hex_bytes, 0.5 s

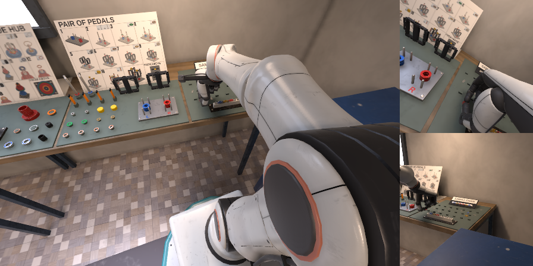R 3 485 570, -6 100 3, -15 -4 99, 0, tips 24 54 154, 27 77 156, 9 61 100, -13 56 90, -29 56 80. Base. Camera 510, -1 78 62, 100 1 0

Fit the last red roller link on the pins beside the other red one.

77E7FC748800800800FFF800800800800800800800800800800800800800800800800800800
